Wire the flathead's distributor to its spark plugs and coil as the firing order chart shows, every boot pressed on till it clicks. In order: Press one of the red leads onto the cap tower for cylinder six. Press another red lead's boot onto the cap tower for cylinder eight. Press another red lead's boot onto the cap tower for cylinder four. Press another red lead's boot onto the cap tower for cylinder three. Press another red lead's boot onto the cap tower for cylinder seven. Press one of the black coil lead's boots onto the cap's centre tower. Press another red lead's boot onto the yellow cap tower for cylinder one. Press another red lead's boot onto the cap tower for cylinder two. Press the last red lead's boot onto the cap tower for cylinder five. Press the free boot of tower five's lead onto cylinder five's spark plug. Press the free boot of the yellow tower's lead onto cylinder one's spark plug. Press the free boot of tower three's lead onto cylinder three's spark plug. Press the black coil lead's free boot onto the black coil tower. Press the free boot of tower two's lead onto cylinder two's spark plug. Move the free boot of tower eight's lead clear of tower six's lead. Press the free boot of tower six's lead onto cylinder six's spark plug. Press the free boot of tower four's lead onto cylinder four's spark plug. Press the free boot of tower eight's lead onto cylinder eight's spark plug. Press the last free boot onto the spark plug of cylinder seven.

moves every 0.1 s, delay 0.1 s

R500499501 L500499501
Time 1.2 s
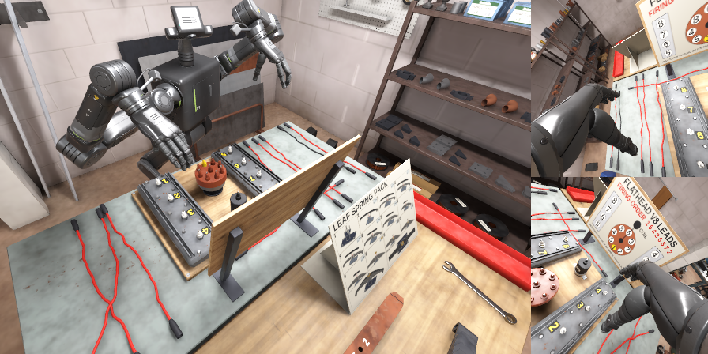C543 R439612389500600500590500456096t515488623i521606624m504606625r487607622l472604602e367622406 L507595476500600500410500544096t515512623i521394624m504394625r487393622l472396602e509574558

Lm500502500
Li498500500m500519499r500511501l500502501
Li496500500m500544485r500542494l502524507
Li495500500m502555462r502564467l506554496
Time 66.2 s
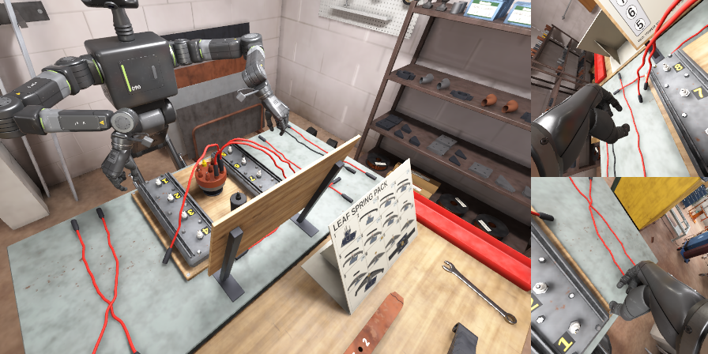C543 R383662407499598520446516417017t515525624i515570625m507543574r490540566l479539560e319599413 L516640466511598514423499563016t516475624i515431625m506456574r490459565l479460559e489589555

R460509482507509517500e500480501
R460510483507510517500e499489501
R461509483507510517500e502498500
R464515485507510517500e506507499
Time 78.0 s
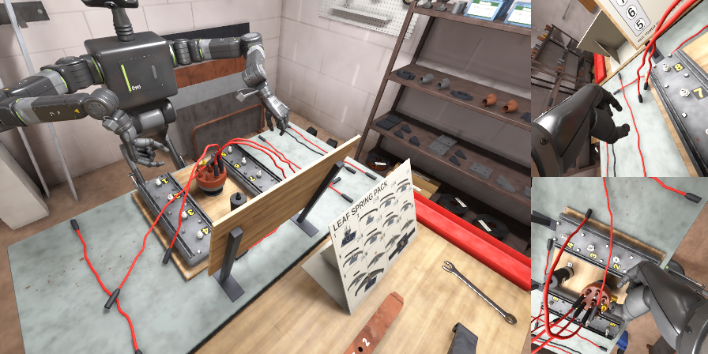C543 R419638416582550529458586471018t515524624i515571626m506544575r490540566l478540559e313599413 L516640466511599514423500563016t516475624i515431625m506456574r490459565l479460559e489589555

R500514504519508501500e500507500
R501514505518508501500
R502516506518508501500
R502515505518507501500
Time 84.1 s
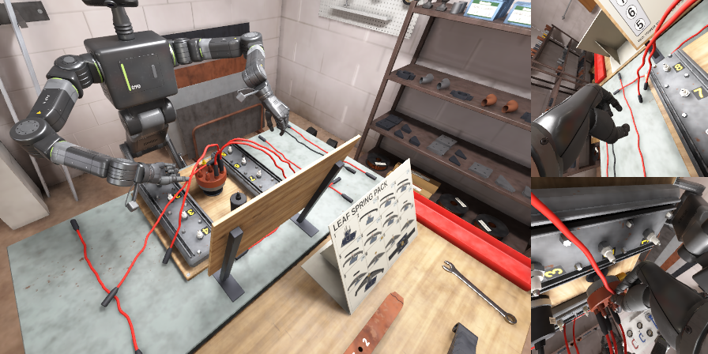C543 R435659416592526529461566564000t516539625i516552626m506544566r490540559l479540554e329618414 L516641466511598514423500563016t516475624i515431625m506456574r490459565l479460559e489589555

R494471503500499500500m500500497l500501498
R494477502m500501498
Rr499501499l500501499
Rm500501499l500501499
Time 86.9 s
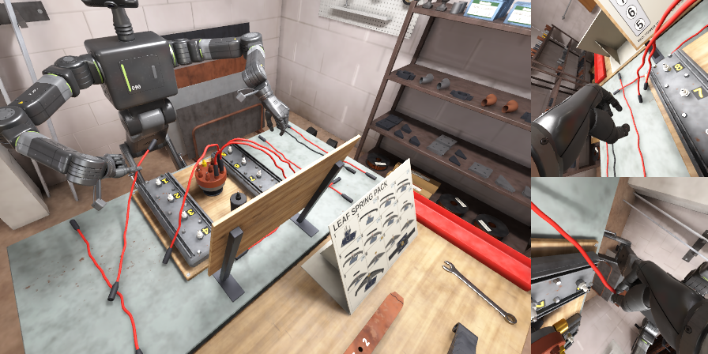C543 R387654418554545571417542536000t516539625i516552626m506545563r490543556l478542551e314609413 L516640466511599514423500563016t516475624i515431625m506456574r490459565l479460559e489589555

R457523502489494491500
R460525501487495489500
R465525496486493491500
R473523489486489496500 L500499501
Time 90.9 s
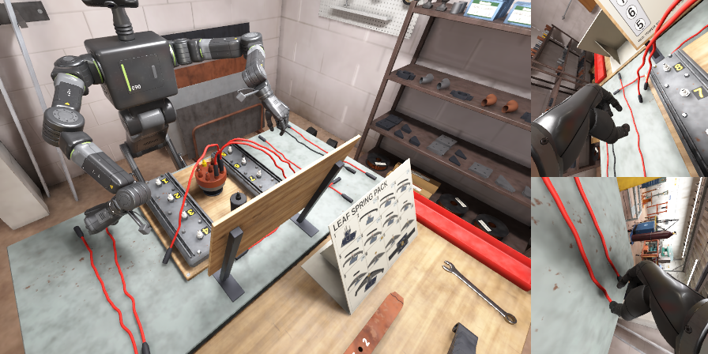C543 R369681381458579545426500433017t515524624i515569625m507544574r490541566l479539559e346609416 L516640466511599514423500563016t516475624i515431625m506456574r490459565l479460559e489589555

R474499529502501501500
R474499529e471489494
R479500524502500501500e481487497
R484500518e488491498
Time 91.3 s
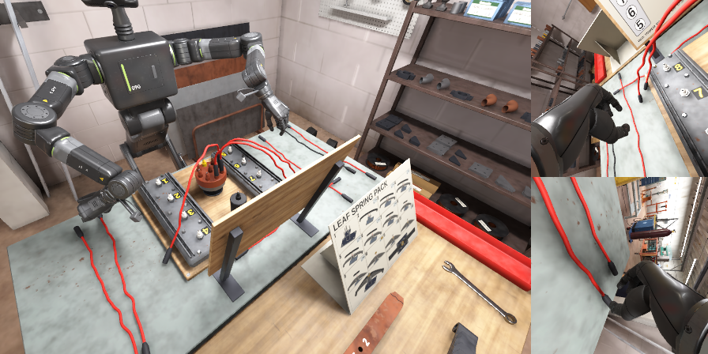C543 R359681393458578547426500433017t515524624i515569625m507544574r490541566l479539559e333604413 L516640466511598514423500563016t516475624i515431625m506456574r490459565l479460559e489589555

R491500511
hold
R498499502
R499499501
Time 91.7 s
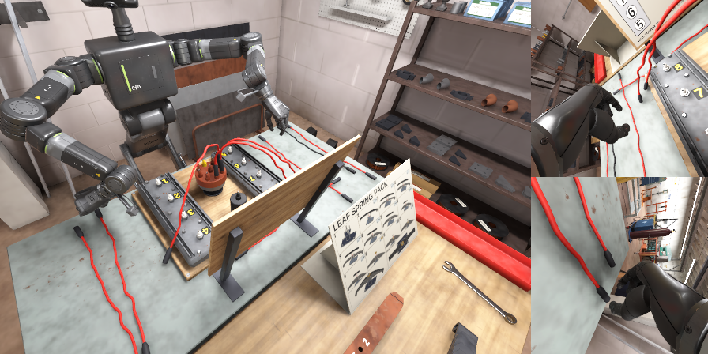C543 R356681396457577547426500433017t515524624i515569625m507544574r490541566l479539559e331603413 L516640466511598514423500563016t516475624i515431625m506456574r490459565l479460559e489589555

hold
hold
hold
R499506500502501502500
R499513500503502503500
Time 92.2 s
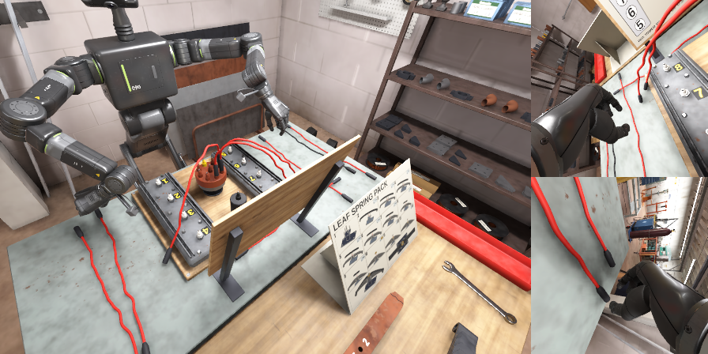C543 R355682396456576548426500433017t515524624i515569625m507544574r490541566l479539559e331604413 L516640466511598514423500563016t516475624i515431625m506456574r490459565l479460559e489589555

R499516501503501503500
R499514501
R499513501501500500500
R499511501
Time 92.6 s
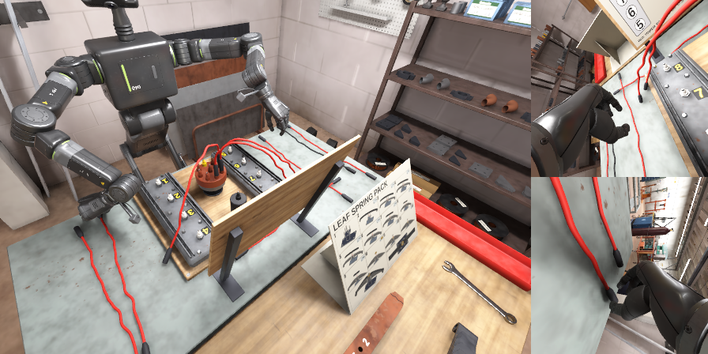C543 R355688397455573551425500434017t515524624i515569625m507544574r490541566l479539559e335609413 L516640466511598514423500563016t516475624i515431625m506456574r490459565l479460559e489589555

R499506501
hold
hold
Rt500505500i500496500
hold
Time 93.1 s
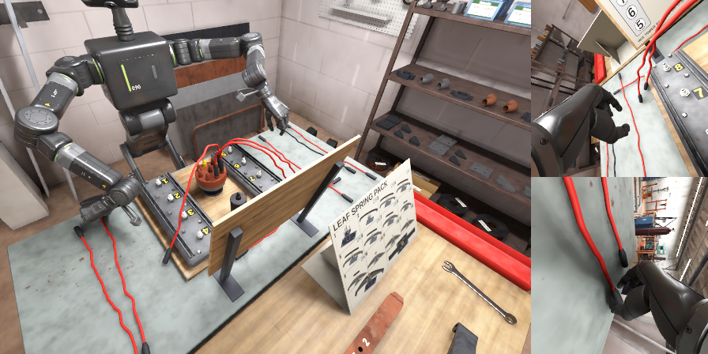C543 R355690397455573552425500434016t514525624i515569625m507544574r490541566l479539559e335610414 L516640466511599514423500563016t516475624i515431625m506456574r490459565l479460559e489589555

hold
Rt501505499i501495499
Rt502514496i502486496m500500497r500500497l500500498
Rt502514496i502486496
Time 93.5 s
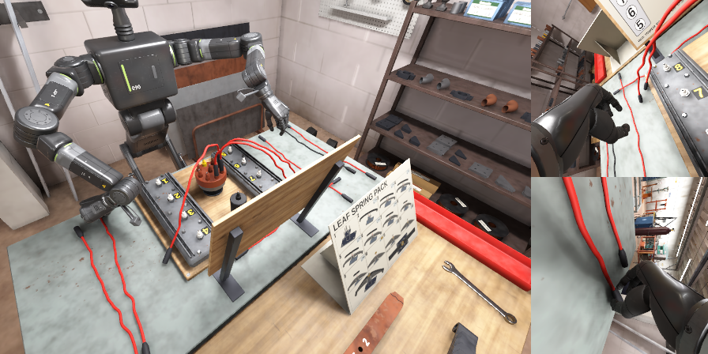C543 R355690397455573552425500434005t515533623i516562624m507544573r490541565l479539559e335610414 L516640466511598514423500563016t516475624i515431625m506456574r490459565l479460559e489589555

Rt502513496i502488496m500500497r500500497l501500497
Ri502488496m500500497r500500497
Rt501513496m500500497l501501498
Ri502487496m500500497r500500497l500500498
Rt501514495i502486495m500500497l500500498
Rt502515495i503485495m500500497r500501497l500500498
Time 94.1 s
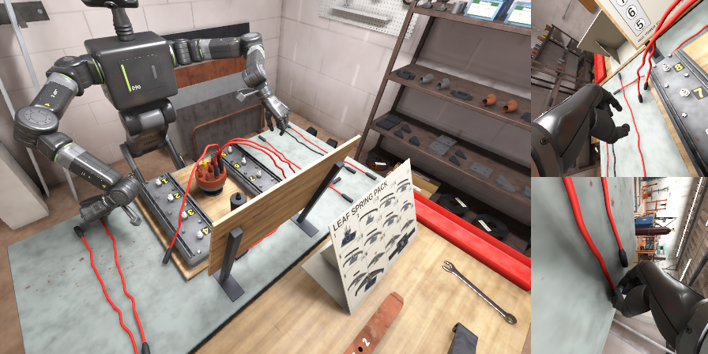C543 R355690397455573552425500434003t515534623i516560624m507544568r490541560l479540555e335610414 L516640466511598514423500563016t516475624i515431625m506456574r490459565l479460559e489589555

R499495501t502516495i503484495m500500497l500501498
R500488501t502517494i503484494m500500497r500501497l500501498
R500483500t502519493i502481493m500501498r500501498
R500482500t503521492i503479491m500501498l500501499
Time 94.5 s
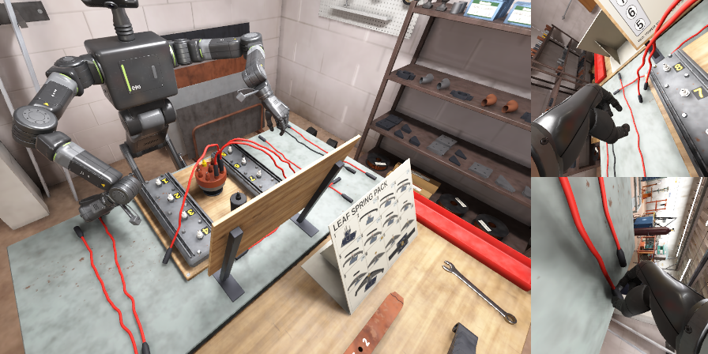C543 R355687397455573552425500434002t515535623i516560624m507544564r490542557l478541552e334608413 L516640466511598514423500563016t516475624i515431625m506456574r490459565l479460559e489589555

R500486500r500501499l500501499
R499492501i504480492
R499496501
hold
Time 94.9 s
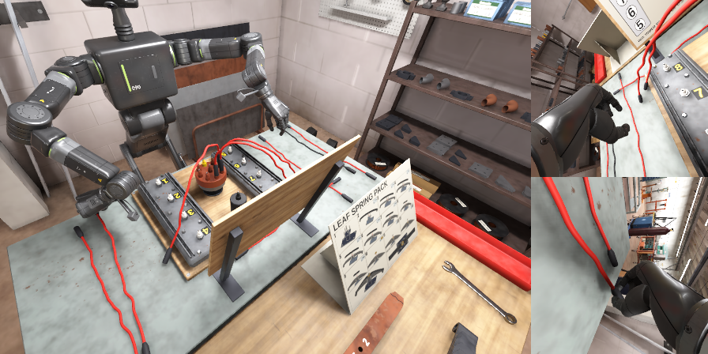C543 R355683397455573552425500434002t515535623i518560625m507545563r490542556l478542551e333606413 L516640466511598514423500563016t516475624i515431625m506456574r490459565l479460559e489589555

hold
hold
R500492504500501497500e497493499
R501483508501501493500e485484499
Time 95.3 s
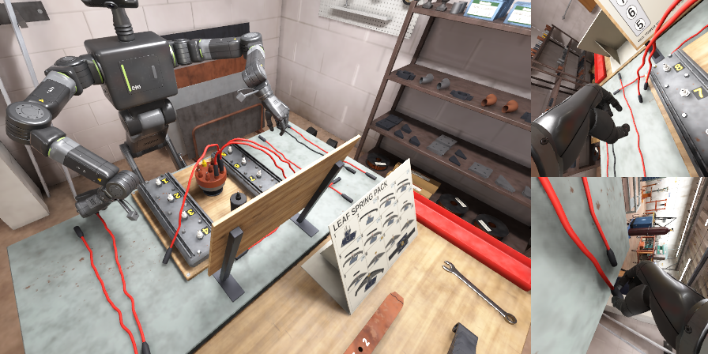C543 R355683397455573552425501434002t515535623i519560625m507545563r490542556l478542551e332605413 L516640466511598514423500563016t516475624i515431625m506456574r490459565l479460559e489589555

R502472514502502487500
R503463519503503483500e466472500
R504458521504504481500t504524490i501476489e462469503 Le500502499
R504458521504504480500t505527488i502472487e460475506
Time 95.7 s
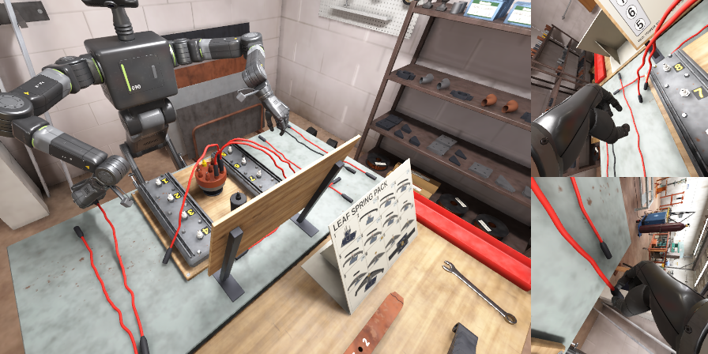C543 R357671403472579555424517437002t515535623i519560625m507545563r490542556l478542551e318594413 L516640466511598514423500563016t516475624i515431625m506456574r490459565l479460559e489589555

R504458521504504480500t506530486i503469484
R504458521504504481500t506532484i503468483
R504458522504504481500
R504459522504503480500i506469484
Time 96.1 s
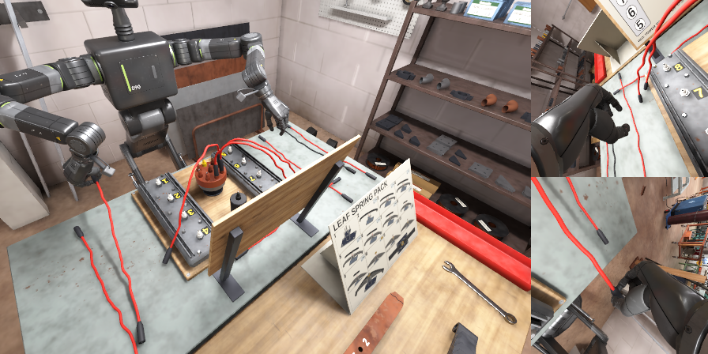C543 R360654412498580560429541443002t516535623i516560624m507545563r490542556l478542551e302589417 L516640466511598514423500563016t516475624i515431625m506456574r490459565l479460559e489589555

R504459522504503480500
R504459522504504480500
R504459521504504480500
R504460521504503480500e473500514
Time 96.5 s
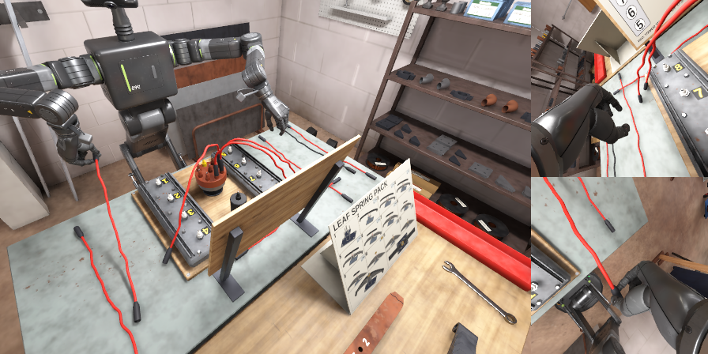C543 R363637421523574564442563448002t517536623i516560625m507545562r490542556l478542551e288589422 L516640466511598514423500563016t516475624i515431625m506456574r490459565l479460559e489589555

R505460522504503480500e475500514
R506461522503503481500
R511464521501503481500
R517469519498502481500t502531485i507468483
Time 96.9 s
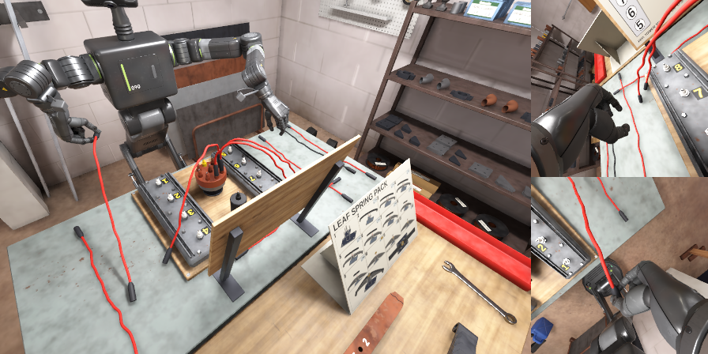C543 R366620429545561565460579454002t519536623i516560625m507545562r490542556l478542551e279589427 L516640466511598514423500563016t516475624i515431625m506456574r490459565l479460559e489589555

R526478514493501482500
R533488509488500485500
R539500504484500489500
R541508500481500492500t500531485
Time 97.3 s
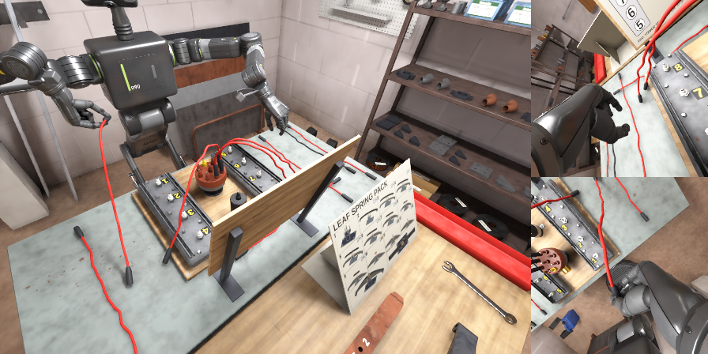C543 R378613434560556557478580444002t519536623i516560625m507545562r490542556l478542551e281588426 L516640466511598514423500563016t516475624i515431625m506456574r490459565l479460559e489589555

R542512498480500493500
R541513498480500494500
R541515498480500495500
R542515497480500495500
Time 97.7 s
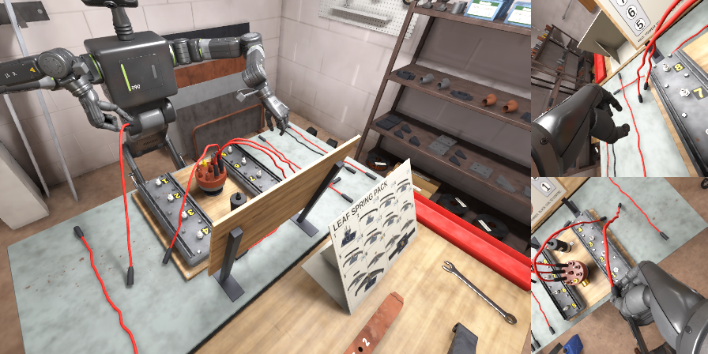C543 R396618433565564541486564424002t519536623i516560625m507545562r490542556l478542551e293583421 L516640466511598514423500563016t516475624i515431625m506456574r490459565l479460559e489589555

R542515497480501494500t499531485i507467482
R542516497479501494500
R541516497479500495500e548494491
R541516496479500495500e550497493
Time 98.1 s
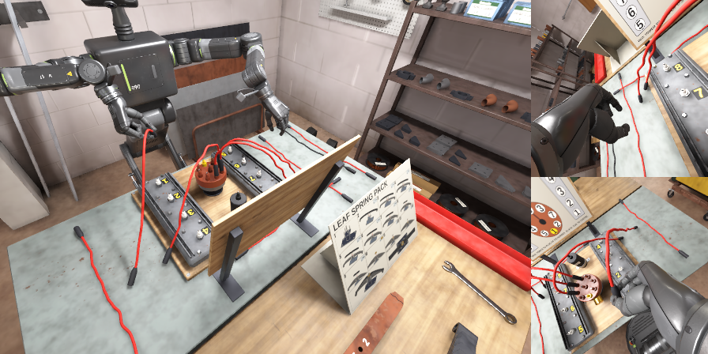C543 R413625431570568523490541409002t518536623i516560625m507545562r490542556l478542551e311581416 L516640466511598514423500563016t516475624i515431625m506456574r490459565l479460559e489589555

R541516496479500494500
R540517495479501494500e551519494
R538518493480501494500e548535495
R534519491481501495500e540542497 Le500500500
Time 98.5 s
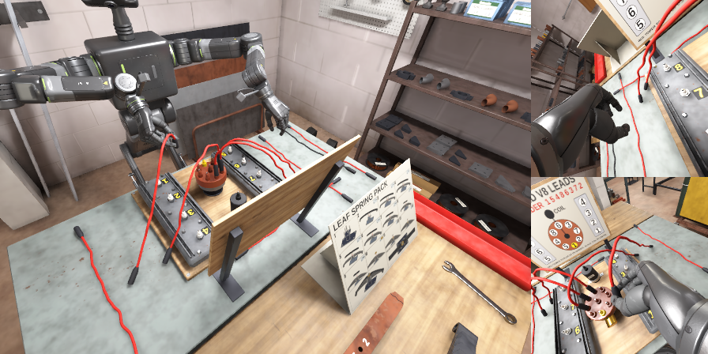C543 R431632428575566504492514401002t517536623i516560625m507545562r490542556l478542551e331587414 L516640466511599514423500563016t516475624i515431625m506456574r490459565l479460559e489589555

R526519491485500496500e528540499
R517518493490500497500t500531485e518534501
R509511495494501498500e510525501
R503504498e505515501
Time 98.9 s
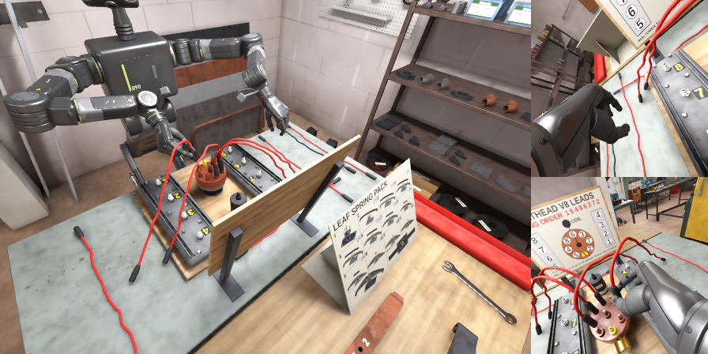C543 R441639425578562493493497400002t516536623i516560625m507545562r490542556l478542551e340601414 L516640466511599514423500563016t516475624i515431625m506456574r490459565l479460559e489589555

R500501500
hold
hold
R499499500499500500500
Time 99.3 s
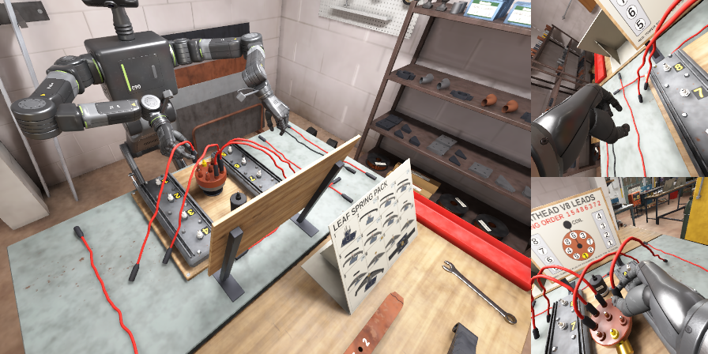C543 R442640424579561491492496400002t514536623i516560625m507545562r490542556l478542551e340603414 L516640466511599514423500563016t516475624i515431625m506456574r490459565l479460559e489589555

hold
hold
hold
hold
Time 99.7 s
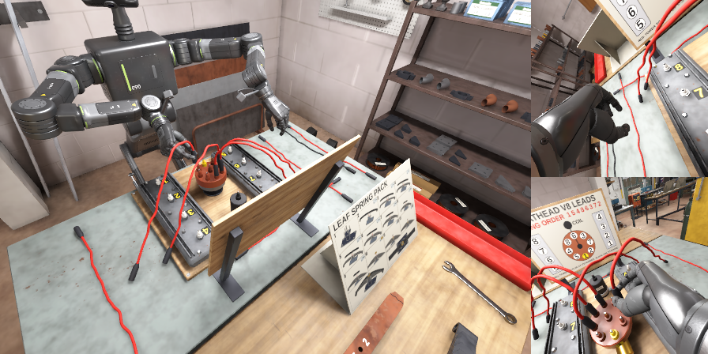C543 R442640424578561491492495400002t514536623i516560625m507545562r490542556l478542551e340603414 L516640466511599514423500563016t516475624i515431625m506456574r490459565l479460559e489589555

hold
hold
hold
hold
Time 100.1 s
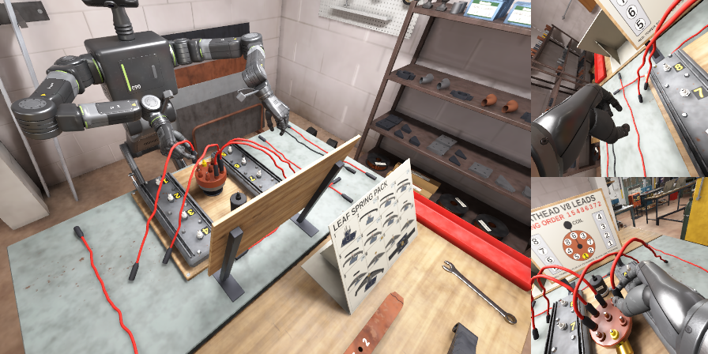C543 R442640424579561491492495400002t513536623i516560625m507545562r490542556l478542551e340602414 L516640466511599514423500563016t516475624i515431625m506456574r490459565l479460559e489589555

hold
hold
hold
Rt506530485
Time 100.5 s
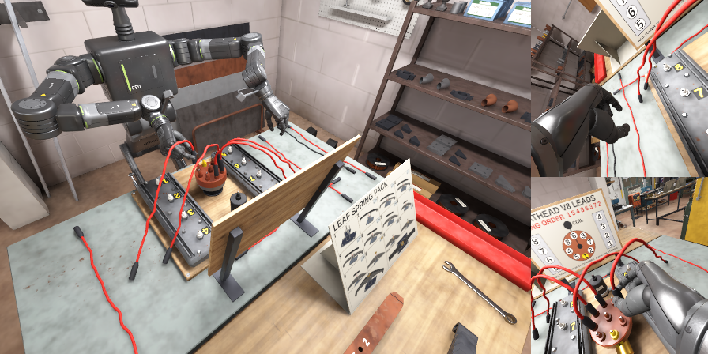C543 R442640424579561491492495400002t512536623i516560625m507545562r490542556l478542551e340602414 L516640466511599514423500563016t516475624i515431625m506456574r490459565l479460559e489589555

hold
hold
hold
hold
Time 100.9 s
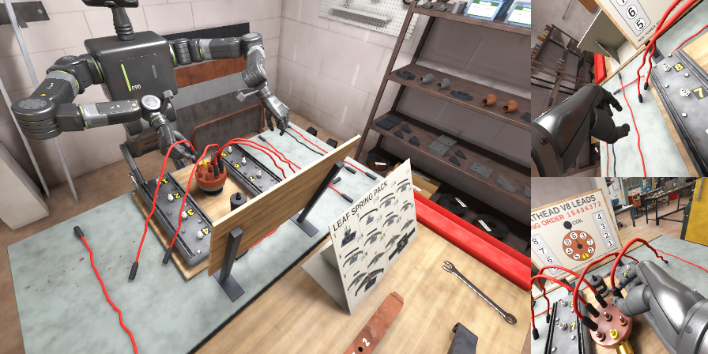C543 R442640424579561491492495400002t513536623i516560625m507545562r490542556l478542551e340602414 L516640466511599514423500563016t516475624i515431625m506456574r490459565l479460559e489589555

hold
hold
hold
hold
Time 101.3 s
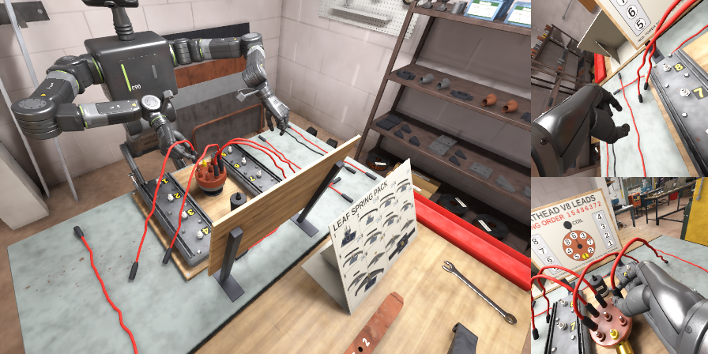C543 R442640424579561491492495400002t513536623i516560625m507545562r490542556l478542551e340602414 L516640466511599514423500563016t516475624i515431625m506456574r490459565l479460559e489589555

hold
hold
hold
hold
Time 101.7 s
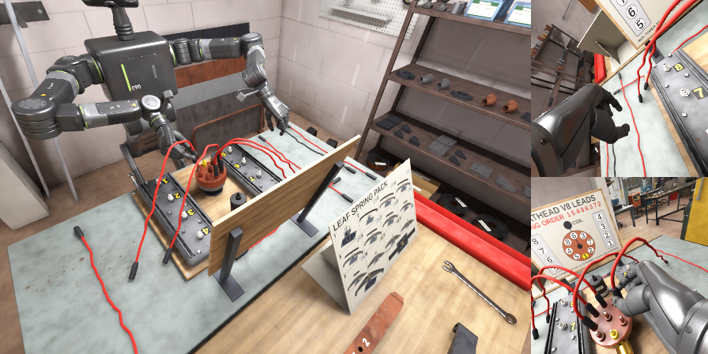C543 R442640424579561491492495400002t514536623i516560625m507545562r490542556l478542551e340602414 L516640466511599514423500563016t516475624i515431625m506456574r490459565l479460559e489589555

hold
hold
hold
hold
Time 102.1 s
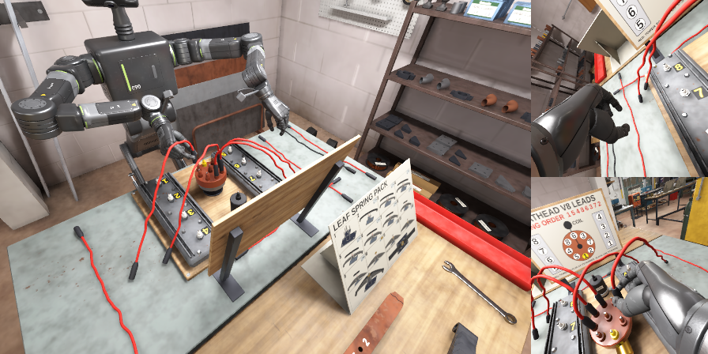C543 R442640424579561491492495400002t514536623i516560625m507545562r490542556l478542551e340602414 L516640466511599514423500563016t516475624i515431625m506456574r490459565l479460559e489589555

hold
Rt506530486
hold
R502500498
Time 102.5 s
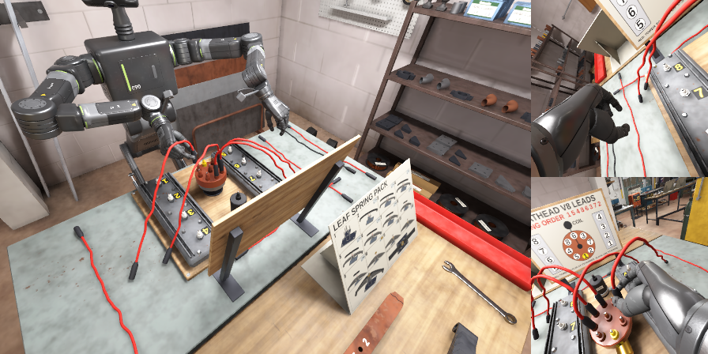C543 R442640424579561491492495400002t514536623i516560625m507545562r490542556l478542551e340602414 L516640466511599514423500563016t516475624i515431625m506456574r490459565l479460559e489589555

R509503494e504513501
R517506491e510519503
R521509489e511523504
R520508489e510520504
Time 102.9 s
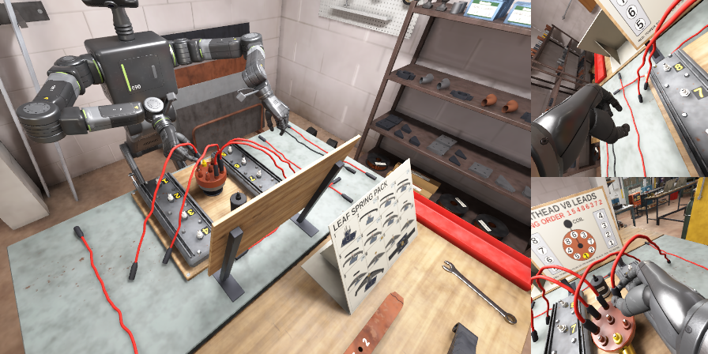C543 R447642421578561491492495400002t516535623i516560625m507545562r490542556l478542551e344609415 L516640466511599514423500563016t516475624i515431625m506456574r490459565l479460559e489589555

R512509492
R506508496
R501507499
R499508501
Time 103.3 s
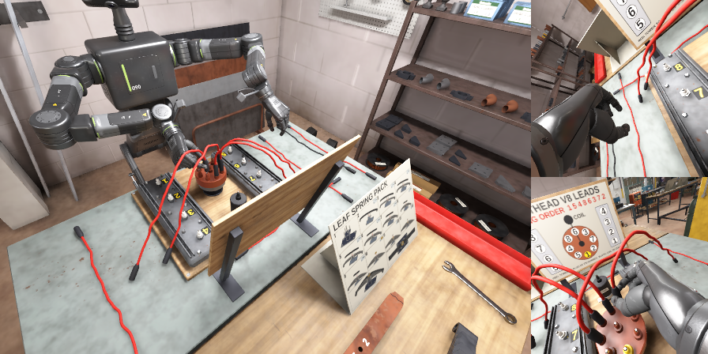C543 R453646418578561491492495400002t516535623i516560624m507545562r490542556l478542551e346613416 L516640466511599514423500563016t516475624i515431625m506456574r490459565l479460559e489589555

R498508502
R498509503
R498510502
R498509501
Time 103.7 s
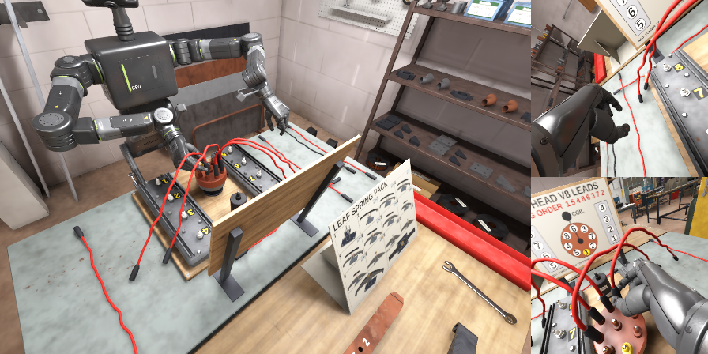C543 R452650419579561491492495400002t516536623i516560624m507545562r490542556l478542551e346616417 L516640466511599514423500563016t516475624i515431625m506456574r490459565l479460559e489589555

hold
R499504501
hold
hold
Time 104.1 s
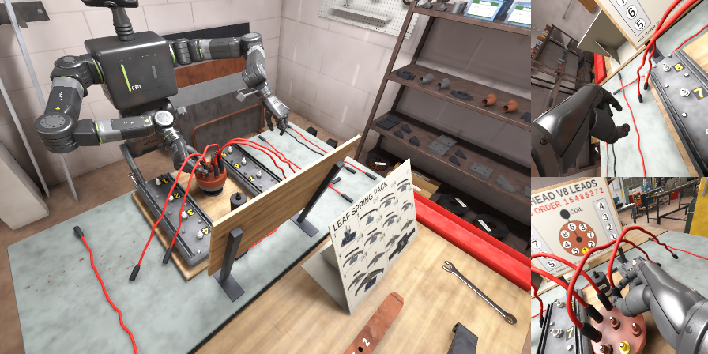C543 R452651419579561490492495400002t516535623i516560624m507545562r490542556l478542551e346617417 L516640466511599514423500563016t516475624i515431625m506456574r490459565l479460559e489589555

hold
R499505502
R499508503
R499511503t502531486e500513503
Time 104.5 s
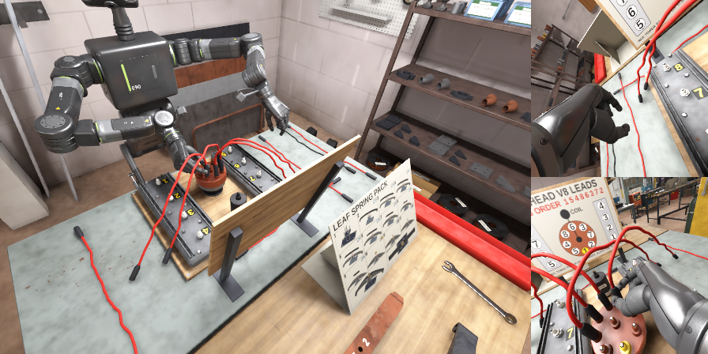C543 R452652419579561490492495400002t516535623i516560624m507545562r490542556l478542551e346617417 L516640466511599514423500563016t516475624i515431625m506456574r490459565l479460559e489589555

R499514502e498517503
R499514502
hold
Rt503532483i506469483
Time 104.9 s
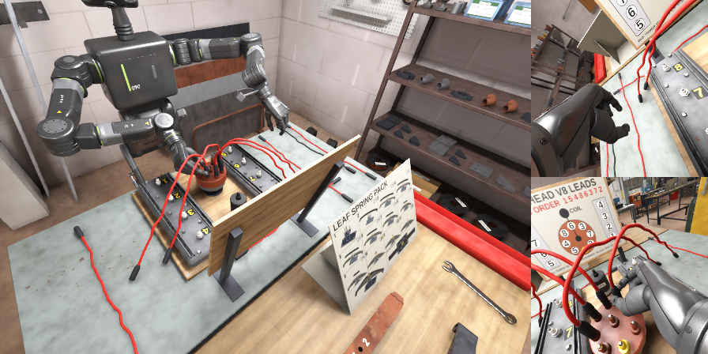C543 R452653419579560490492494401002t517536623i516560624m507545562r490542556l478542551e345621417 L516640466511598514423500564016t516475624i515431625m506456574r490459565l479460559e489590555

R500508502
R500503501
R500498500
R499496500
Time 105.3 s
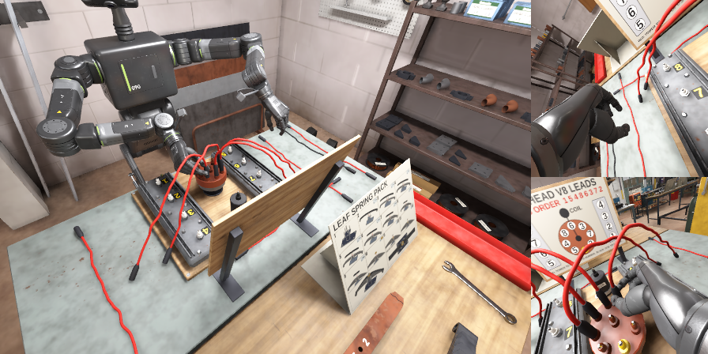C543 R452653419579561490492494400002t517536623i516560624m507545562r490542556l478542551e345621417 L516640466511599514423500563016t516475624i515431625m506456574r490459565l479460559e489590555

R499496500
R499496501
hold
hold
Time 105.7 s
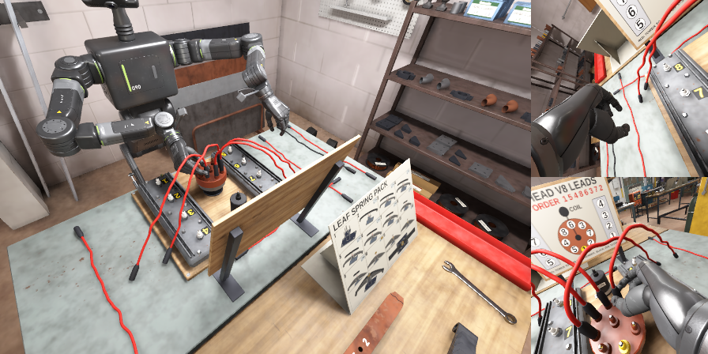C543 R452653419578561491492495400002t515536623i516560624m507545562r490542556l478542551e345620417 L516640466511599514423500563016t516475624i515431625m506456574r490459565l479460559e489590555

R499498501t502517494i503483494
R499499501t501500500i500499500
R499500501t500499500i500501500
Rt500499500i500501500
R499500500t500498500i500501500
Rt500498500i500502500
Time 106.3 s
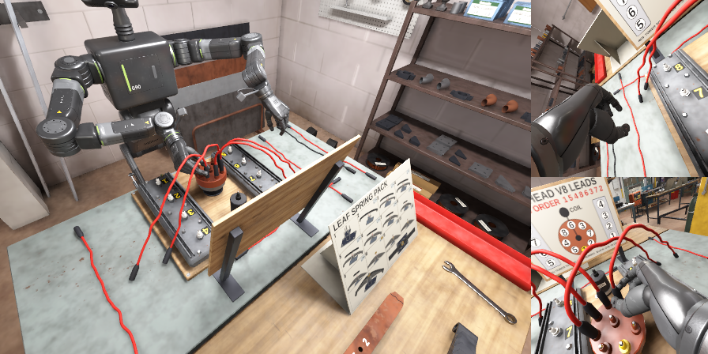C543 R452653419579561491492495400007t515532623i515564625m507545562r490542556l478542551e345621417 L516640466511599514423500563016t516475624i515431625m506456574r490459565l479460559e489589555

Rt500497500i500503500
hold
Rt500495500m500499505r500498503l500499501
Rm500498507r500498506l501498505
Rm500498508r500498506l500498504
R497498501t500498501m499500503r500500503l501498504
